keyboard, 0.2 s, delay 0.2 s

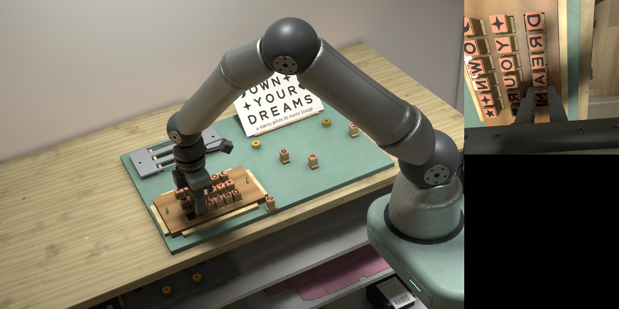R -200 1047 1168, 0 100 0, 40 0 -92, 17. Base. Camera 1107, -7 61 79, 99 12 0

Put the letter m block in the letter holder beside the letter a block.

> f1 q1 z15
